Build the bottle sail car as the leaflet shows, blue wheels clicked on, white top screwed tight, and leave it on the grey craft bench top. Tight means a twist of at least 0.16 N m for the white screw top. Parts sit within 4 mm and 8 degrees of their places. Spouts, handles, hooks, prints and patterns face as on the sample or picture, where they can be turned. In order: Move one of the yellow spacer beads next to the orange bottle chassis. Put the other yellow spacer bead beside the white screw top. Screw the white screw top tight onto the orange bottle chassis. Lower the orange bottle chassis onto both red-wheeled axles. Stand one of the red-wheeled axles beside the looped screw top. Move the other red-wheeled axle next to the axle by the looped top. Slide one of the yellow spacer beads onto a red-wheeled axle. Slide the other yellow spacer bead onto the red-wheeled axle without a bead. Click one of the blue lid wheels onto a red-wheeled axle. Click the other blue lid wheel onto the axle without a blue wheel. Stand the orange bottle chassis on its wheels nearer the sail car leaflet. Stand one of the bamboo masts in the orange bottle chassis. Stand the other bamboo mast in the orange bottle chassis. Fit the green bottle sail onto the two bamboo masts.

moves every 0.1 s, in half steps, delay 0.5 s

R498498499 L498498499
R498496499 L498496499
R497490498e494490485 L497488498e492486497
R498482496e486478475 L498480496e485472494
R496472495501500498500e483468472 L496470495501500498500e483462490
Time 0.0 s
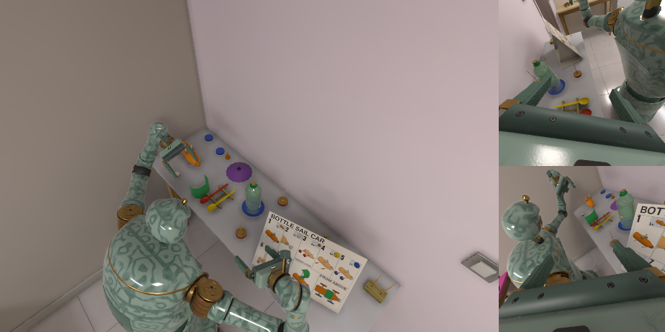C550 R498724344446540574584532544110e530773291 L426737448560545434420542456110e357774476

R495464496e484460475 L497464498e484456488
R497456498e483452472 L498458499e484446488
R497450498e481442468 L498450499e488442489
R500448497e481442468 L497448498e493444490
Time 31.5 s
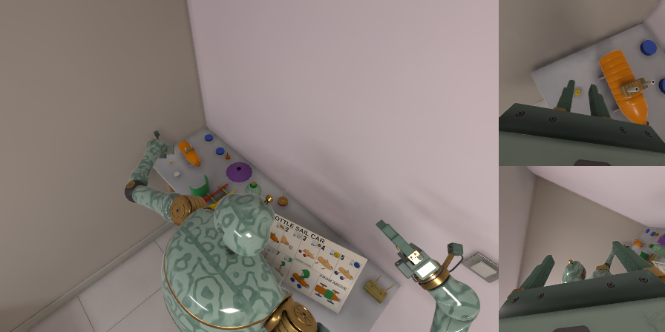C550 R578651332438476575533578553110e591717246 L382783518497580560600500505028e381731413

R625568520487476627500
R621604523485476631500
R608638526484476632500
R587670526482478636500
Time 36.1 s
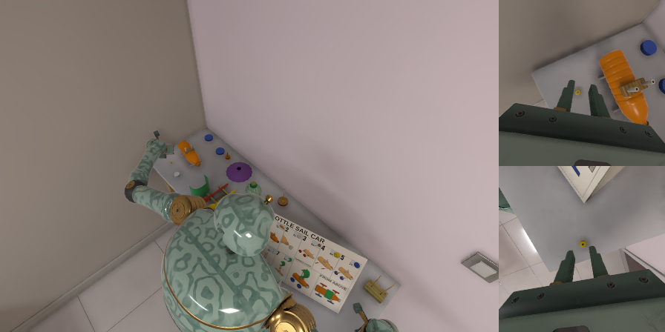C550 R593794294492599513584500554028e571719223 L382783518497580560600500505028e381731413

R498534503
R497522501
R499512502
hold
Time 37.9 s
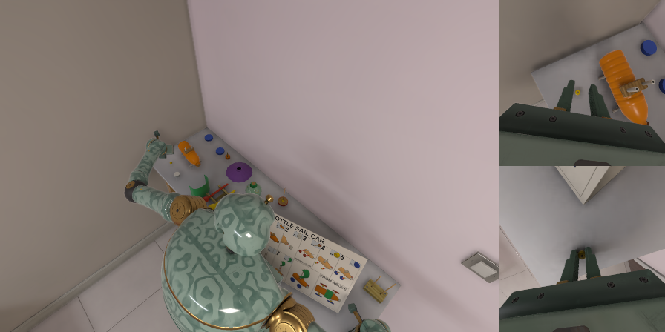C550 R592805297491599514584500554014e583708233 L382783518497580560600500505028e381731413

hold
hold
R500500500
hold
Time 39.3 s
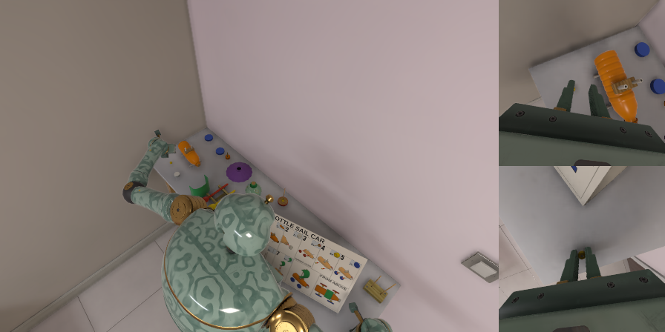C550 R593802297491599514584500554014e578713228 L387779516497580560600496509028e379731411

R527434481538452487500e451538489 L601434448496476475500e500476519
R528434484537452485500e467534497 L605440444495476474500e505472526
R529434490535452481500 L606446442493478473503e508470533
R529432494533452475500 L609448441491478472500e516460544
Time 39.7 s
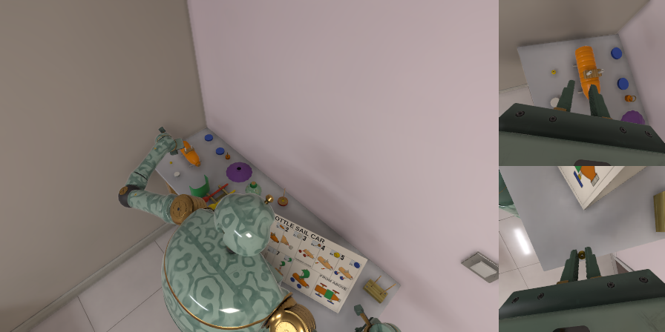C550 R595789295492597524576490564014e564724220 L403763507501579561595481524028e376730407

R529434498532454473500 L610452440490478473500e522454553
R530438501530456469500 L613456439489478475500e530452559
R529438506529456466500 L614458437486478476503e541450568
R527440509526458464500 L612462436484478476500e552450573
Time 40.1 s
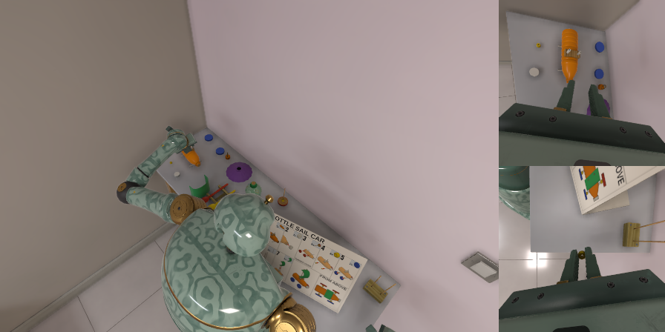C550 R600775291490589545549465580014e553732217 L424748495504580560585465540028e376725410

R527442514525458461500 L615466435484478476500
R526442520522460459500 L614466437483478478500
R525444524521462457500 L615468435482478480504
R523448528518462455500 L613470434481478482500
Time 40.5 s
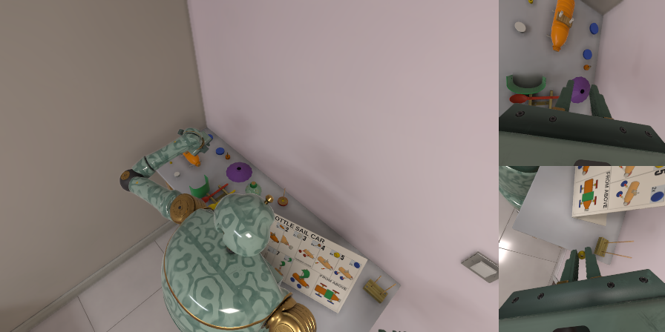C550 R606761290489578561511440579014e553735219 L446738483510582557569453555031e380717420

R523450532516464454500 L614474433479478485500
R520452537515464451500 L615476431478478487500
R518454541512466449500 L617478432478478487504e613432532
R517458542509468450500 L615480431478478490500e619432519
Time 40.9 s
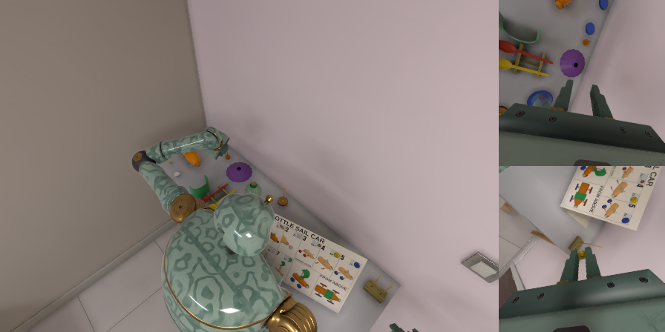C550 R612748293490570571469430564014e559737222 L470731470515585550551450570034e393705435

R513460545506468447500e535500528 L612482432476478493500
R511464548504468446500e534500529 L612486432477476496500
R506466552501468447500 L615490431477476496504
R502470555498468448500 L615496431478478498500
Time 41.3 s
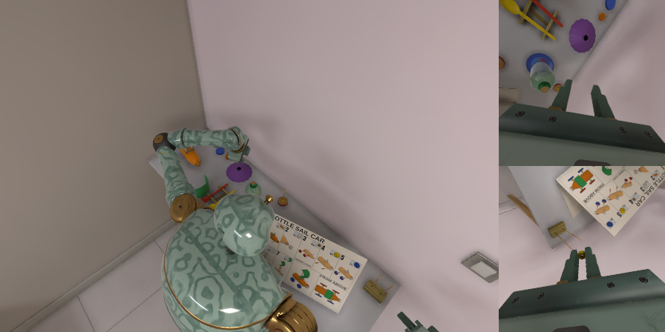C550 R617737299493564576432441543014e566737226 L494725456518590540533457584038e415693447

R500472556496468449500 L612502432478478501500
R496476558494468448500 L610512432479478504500
R493480559491466448500 L609522434481478505500
R488482560487466451500e533464522 L607534433483478506500
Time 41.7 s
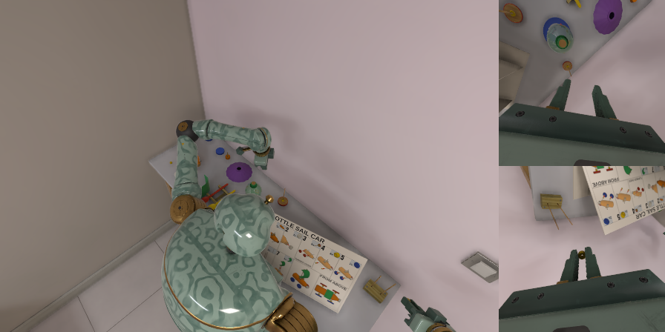C550 R620729309498563578406472521014e573736232 L517722442516595528515470594042e441680449

R484484558485466451500e534462525 L602540437484480507500
R479488559484464453500e535470532 L595540442486482508500
R475490557481464454500e539482548 L581534450487484506500
R470492559479462457500e542496567 L558524465491488504500
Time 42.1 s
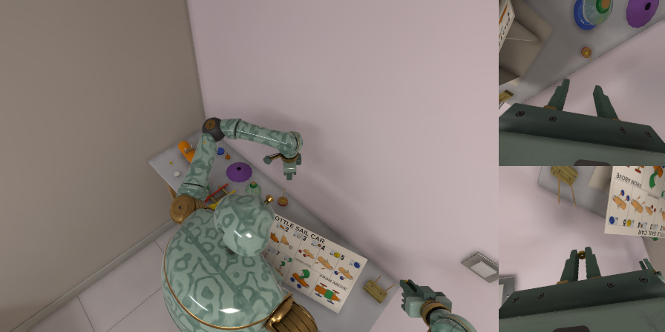C550 R620723320504565576400505501014e580732236 L538722429512598517501483599046e467674443

R465496559477460461500 L536516479495492501500
R462498556474458461500 L517506491
R460498553473458463500
R454500550473458468500
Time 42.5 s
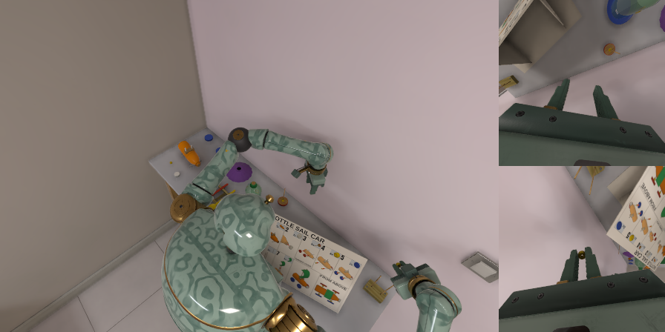C550 R617720334511571570414542471014e587724242 L562730414502600504485496599046e491677431

R450504549471456471500
R447506546467456473500
R445506542468456476500
R448506537470458480500
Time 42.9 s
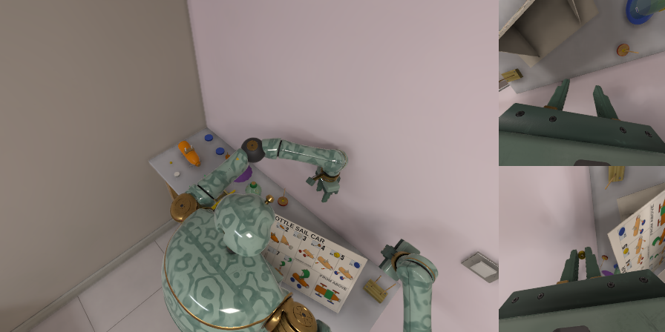C550 R611719345514577562439556444014e596722258 L571734409499600500479500598046e500681424

R456506532472464484500
R468504523481476489500
R480502514488484493500
R491500504
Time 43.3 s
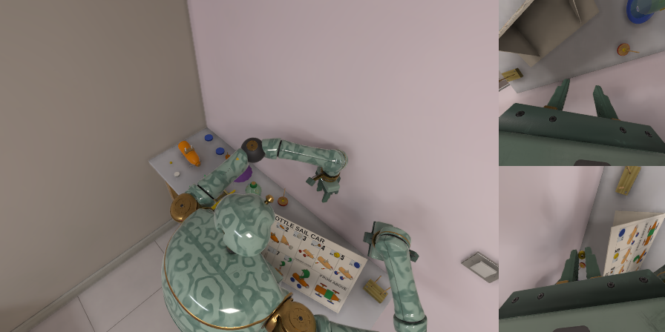C550 R600720357516587546478549416014e602717275 L571734409500600500479500598046e500681424

hold
hold
hold
hold
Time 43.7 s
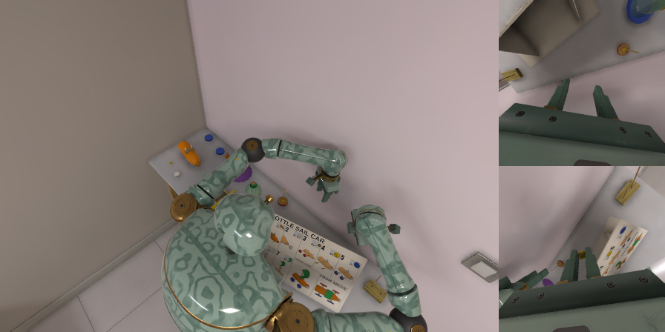C550 R592721363517593534506533406014e603710289 L571734409500600500479500598046e500681424

B501505505
B502513515
B503522527
B505531538
B506540547
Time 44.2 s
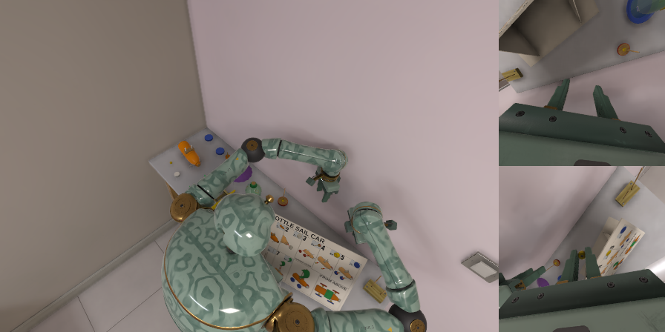C550 R590722365518593531511530405014e603709290 L571734409500600500479500598046e500681424

B506548556
B506554563
B507559570
B507564576
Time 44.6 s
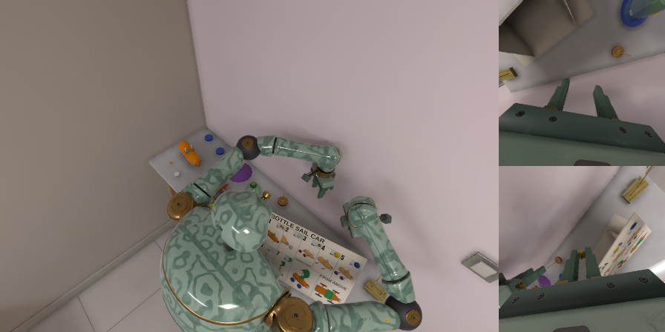C550 R586722373516593532514530406014e601709299 L565734416500600500475500597046e493681429

B507567579
B507569581
B507568581
B507568580
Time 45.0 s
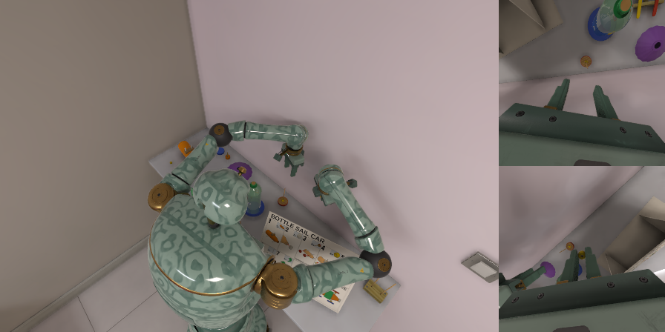C550 R564722406511593534529530409014e591709336 L537734446500600500460500592046e464681447

B507566578
R499498498 B507563574
B507557568
B507551560
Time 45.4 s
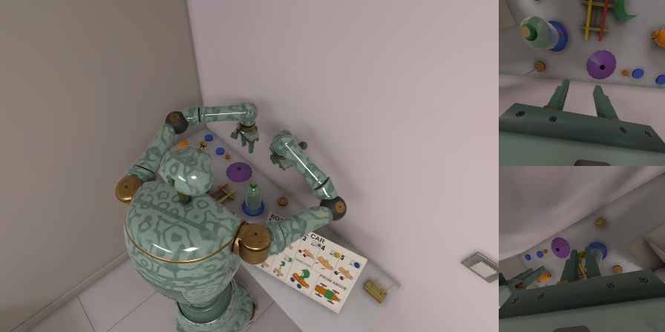C550 R524722448503593536549530418014e567709385 L488734480500600500440500580046e418681464

B506544552
B505536543
B504527533
L505498497 B503519522
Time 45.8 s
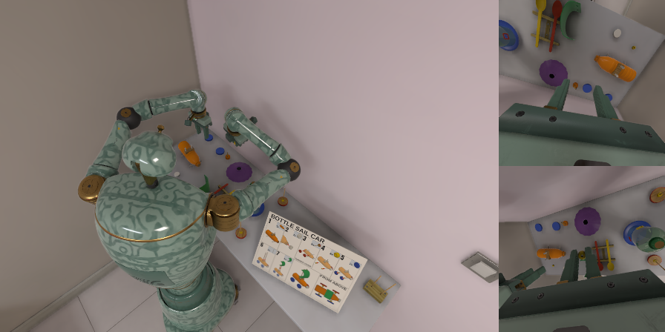C550 R475722478495593535567530432014e531709427 L433734502500600500423501564046e368681469

B502509511
hold
hold
hold
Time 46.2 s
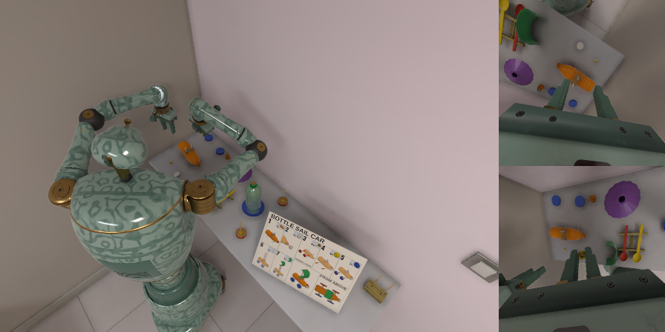C550 R438722493489593534577529443014e502709451 L393734509501600500414501551046e334681467

hold
R491508495498500498500
R486524492495500497500
R477546486493502493500
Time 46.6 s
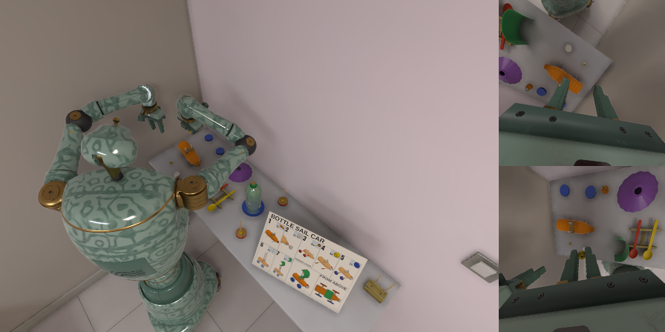C550 R428722495488593534579530446014e494709457 L382734510501600500412501548046e326681465

R466566482492502489500
R460584479490502490500
R459598477490502490500e464552516
R464606478490502490500e462564513
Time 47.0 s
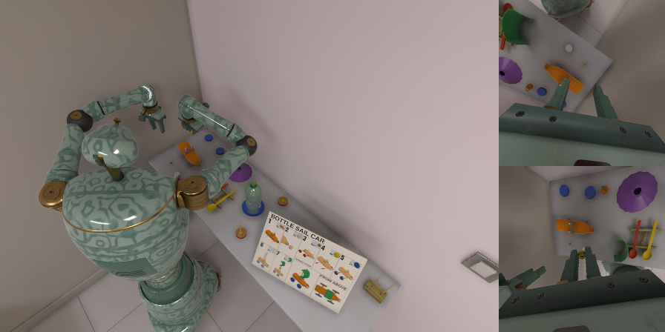C550 R429722495488594533579529446014e494709457 L383734509500600500412500548046e326681465

R466608480490502490500e463568507
R468608481490502492500e463570498
R468610481492500491500e464574492
R472610481493500493500e463578486
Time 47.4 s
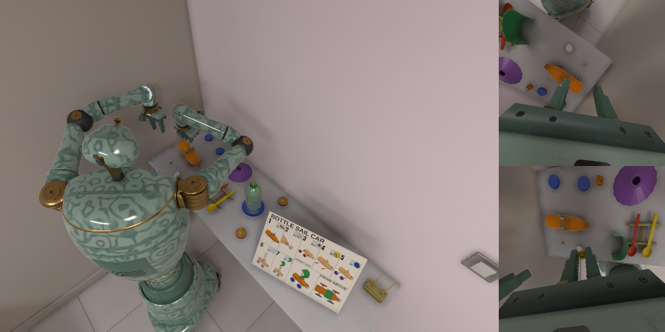C550 R422736492495596528580521443014e489713460 L383734509500600500412500548046e326681465

R475608484493502493500e464580480
R477608486495502495500
R479602487497500494500
R486588490497500496500
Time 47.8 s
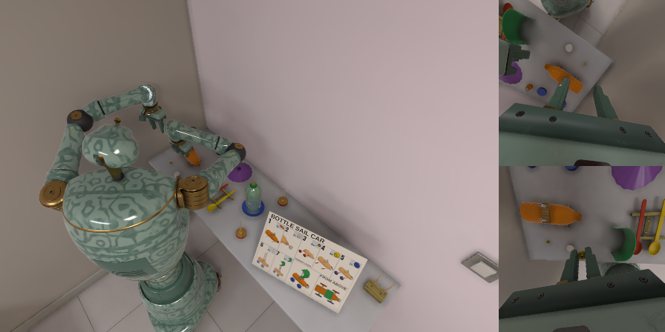C550 R415759488502598520580510441014e481727461 L383734510500600500412500548046e326681465

R491568495498500498500
R495546497
R498526498
R500512498
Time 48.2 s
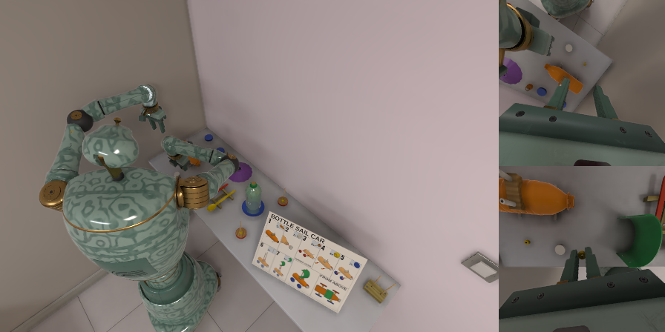C550 R409782485508599514580503440014e473744457 L383734510500600500412500548046e326681465

hold
hold
hold
hold
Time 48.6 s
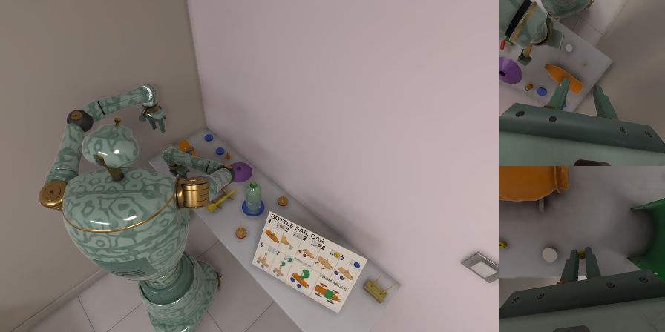C550 R407798484510599512580500439014e469753452 L383734510500600500412500548046e326681465

hold
R500496500
hold
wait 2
R502506498e497510492
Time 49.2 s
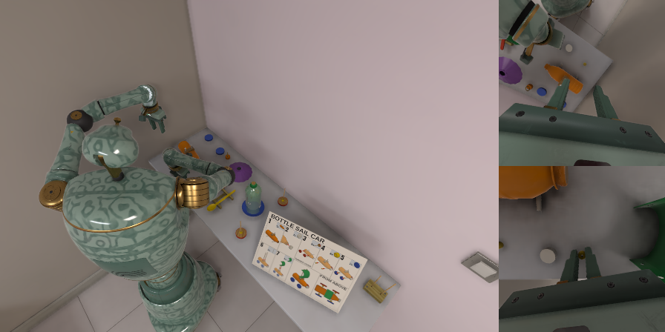C550 R407800483509599513580500439014e469755451 L383734510500600500412500548046e326681465

R502512498
R502520500
R502524500
R502522500
R500514498
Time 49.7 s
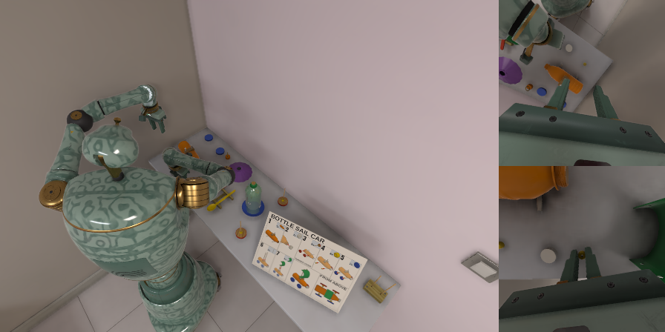C550 R407799484510599513580500439014e469754451 L383734510500600500412500548046e326681465

R500508498
R500508498
hold
L500500500
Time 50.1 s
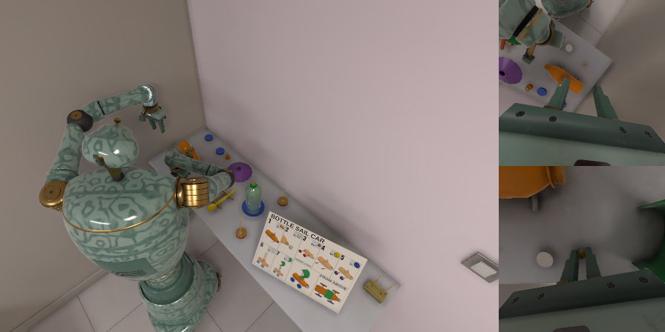C550 R407803484510599512580500439014e469757449 L383734510500600500412500548046e326681465

hold
hold
R500508498500500498514 L496492489
L492486475
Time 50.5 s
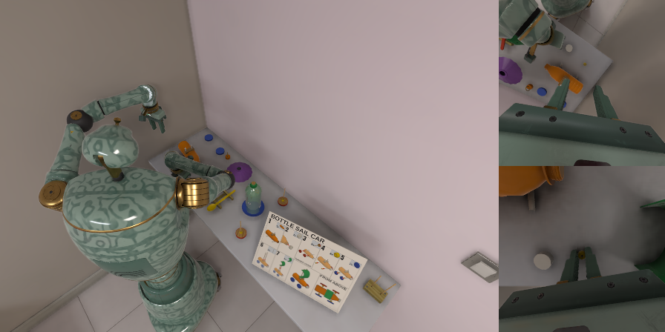C550 R407805484509599513580501439014e469758448 L383734509500600500412500548046e326681465

L482476456
L475468437
L469462414
R498506500 L464464401
R498500500 L461474393
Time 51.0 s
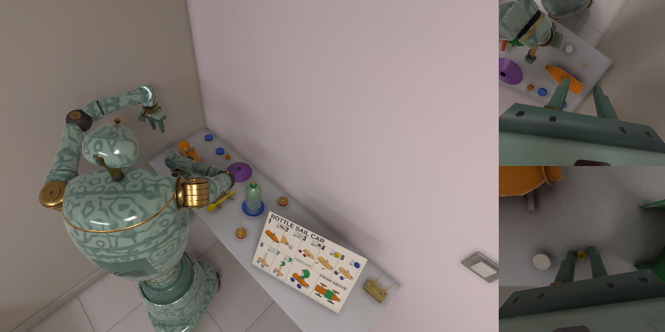C550 R408805483510599513580500440027e469758448 L383733507500600500412500548046e325680465

R498492500 L461484393
R496474503500498500500 L464488399
R497458507500492498500 L470490410
R495452519499482494500 L478494435
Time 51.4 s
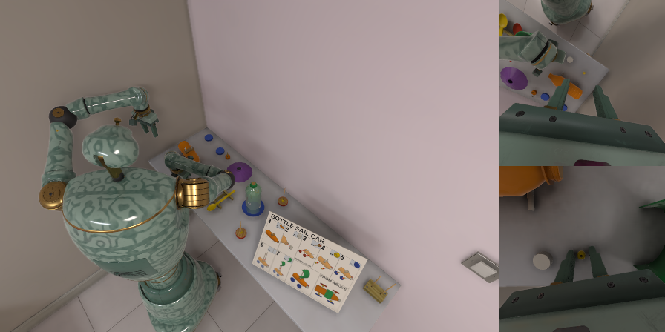C550 R408805483510599513580500440027e469758448 L378726493500600501412500548046e315673461

R489454532498472488506 L487496460
R484458547499460482500 L493498481
R482464558498450478514e449474531
R481466562496446476500e444478526
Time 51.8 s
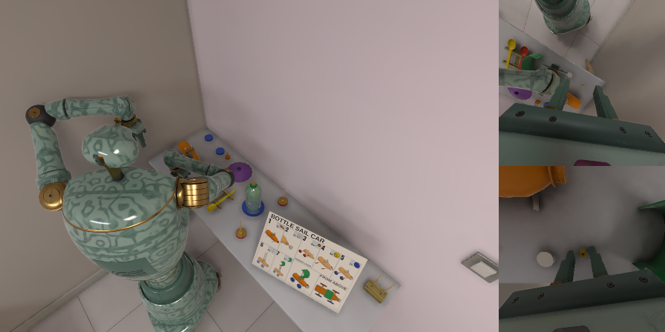C550 R407801484510599513580500441028e469757449 L370723471501600501412500548046e301666454

R481468562495444474518
R481466564495444472500e444464528
R481466564495446470516e446456528
R483464566495446470500e443460522
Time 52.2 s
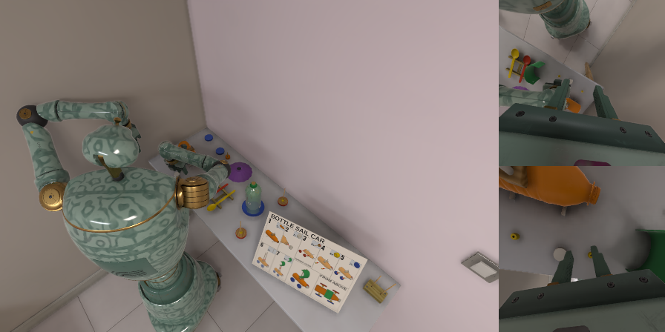C550 R405792492517597515592490461047e464750456 L367722464500600500412500548046e296663450

R485464564492448469505
R488468561492452469500
R492476556493456471500
R498490547496466478500
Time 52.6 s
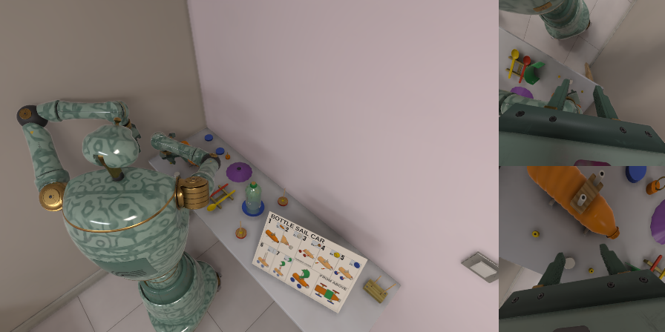C550 R401786505528594520596471501080e452744462 L367723464500600500412500548046e297663450

R504502536497476484500
R508510523499488492500
R508512513
R505508505502498500500
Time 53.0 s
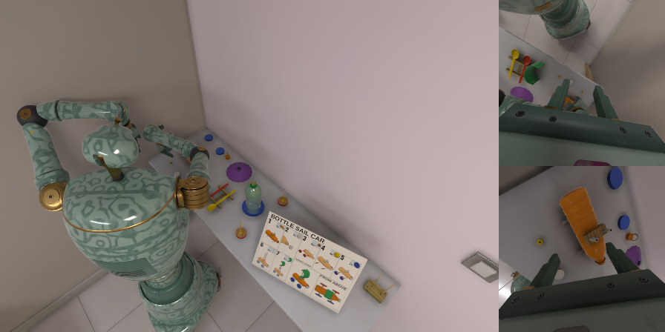C550 R398779518540588527580452536087e439736466 L367722464500600500412500548046e297663450

hold
hold
R502508502
R507518507
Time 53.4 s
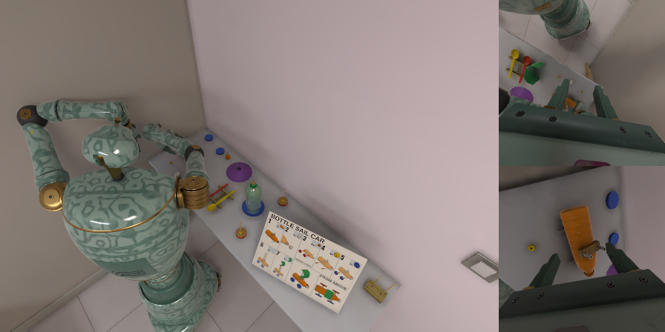C550 R398780525545584531569446548087e433733466 L367722464500600500412500548046e297663450

R512532510
R515542514
R519546517
R523544516
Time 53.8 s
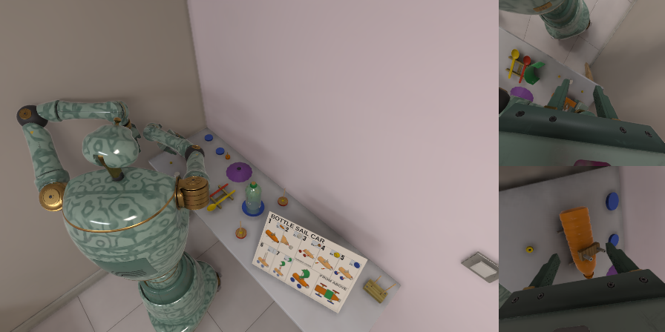C550 R399780526545584532568445549087e434734466 L367722464500600500412500548046e297663450

R523540514
R519534513
R512524508
R507514503
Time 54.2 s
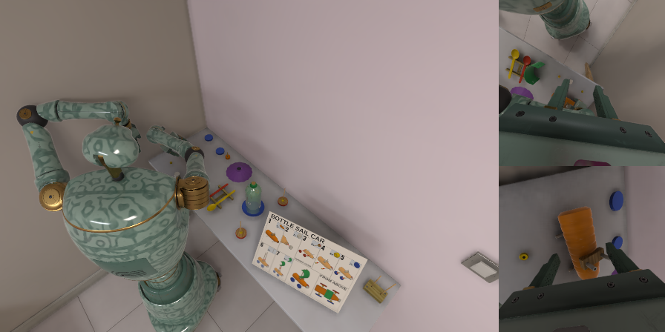C550 R402788528545584532568445548087e433735465 L367722464500600500412500548046e297663450

R504506501
hold
hold
R500498498500500500497
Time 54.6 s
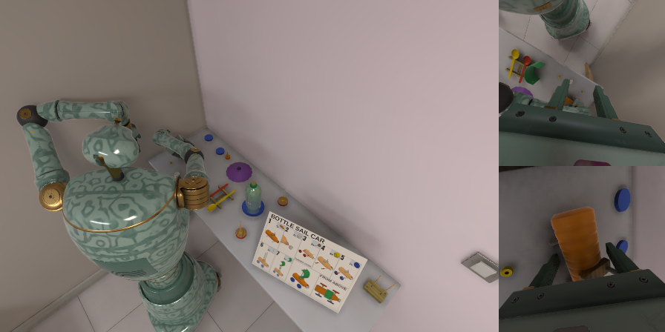C550 R406796531545584532568445548087e433737464 L367722464500600500412500548046e297663450

R500498498500502500497
R500498500500502500497
hold
R500498500500500500497
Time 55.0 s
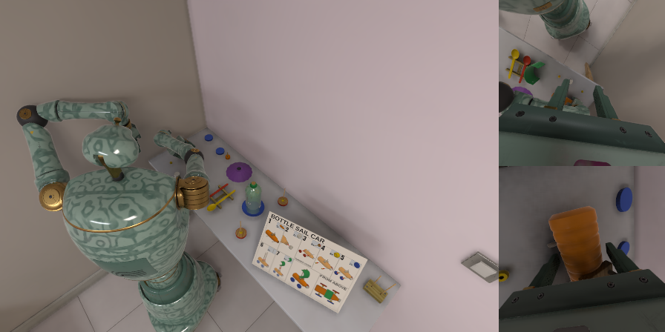C550 R407798532545584532568445548087e433738464 L367722464500600500412500548046e297663450

hold
R500500498500500500497
hold
R500500498500500500497
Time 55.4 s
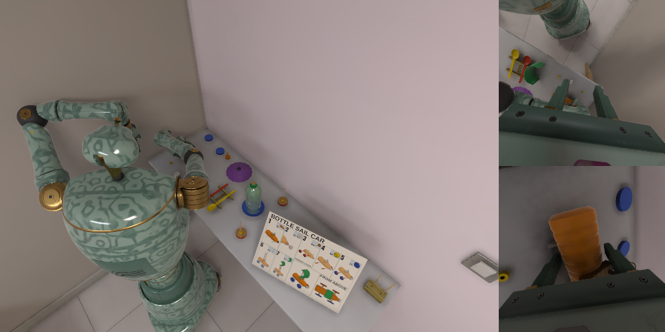C550 R406797532545584531569445548081e432737464 L367722464500600500412500548046e297663450

hold
R502498500500500500497
hold
R500498500500500500497
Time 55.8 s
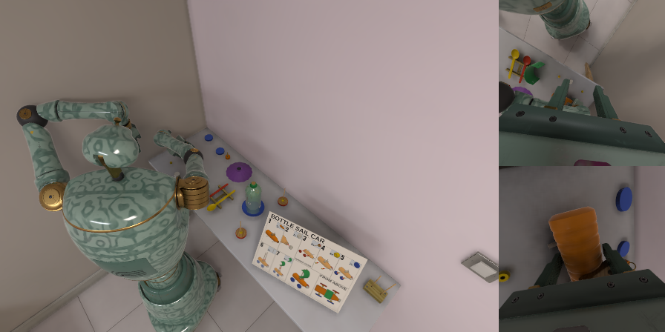C550 R406798532545584531569445548075e432737464 L367722464500600500412500548046e297663450

hold
R500500498500500500497
hold
R502500500500500500497
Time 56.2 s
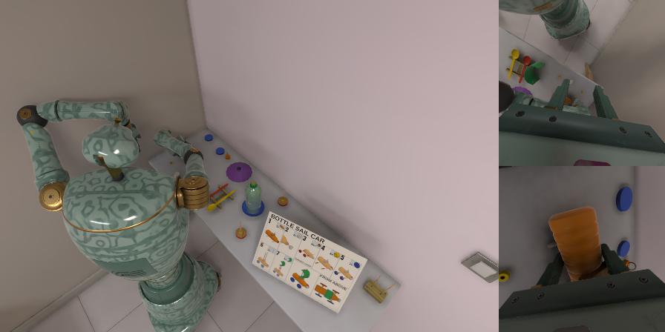C550 R407797532545584531569445548069e432737464 L367722464500600500412500548046e297663450

R500500500500500500497
R500500500500500500497
R500500498500500500497
R500500498500500500497
R500498500500500500497
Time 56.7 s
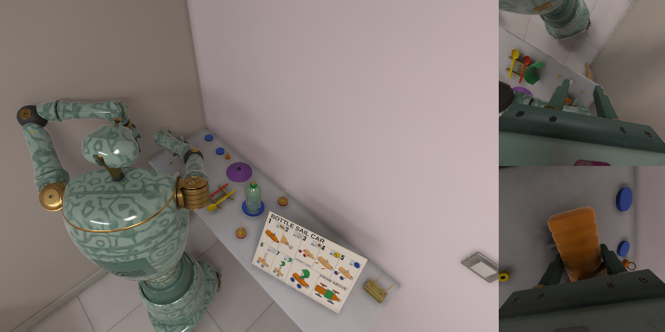C550 R406797532545584531569445548064e432737464 L367722464500600500412500548046e297663450

R500492500500500500497
R502482500500500500497
R504468497500500500497
R507454495500500500497
R518442489500500500497
R533436482500500500497 L502500500
R548434471500500500497e578492507 L507504505500494500500
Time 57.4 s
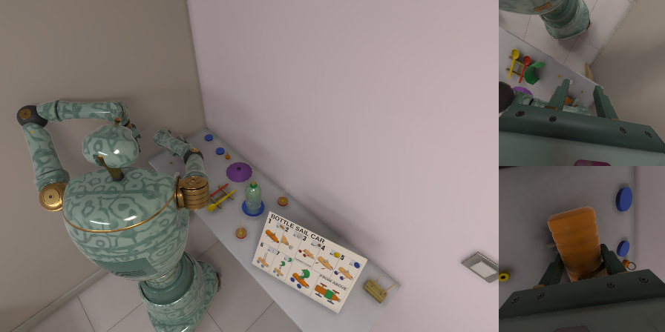C550 R406797532545584531569446548064e432737464 L367723464500600500412500548046e296663450

R561432465500500500497 L515510514500484500500
R570434461500500500497 L525524526500472500500
R574440459498500498497e596456503 L535540537500460500500
R579454456498502498497e600432503 L543562547500452500500
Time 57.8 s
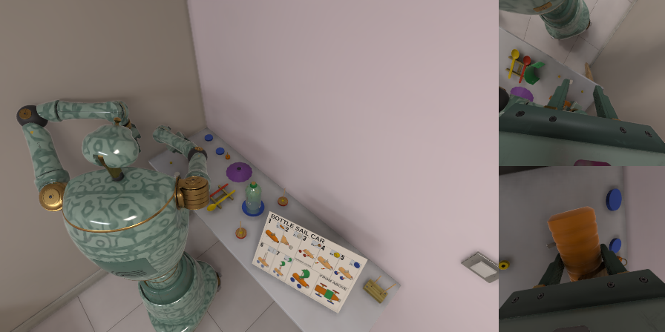C550 R408788531545584531569446548064e438736466 L367722464500600500412500548046e296663450

R585464453498502498497e600438489 L546578553502446500500
R588476448 L548592553502446500500
R590484446498502500497 L545600547502448500500
R592488445 L543608545502452500500
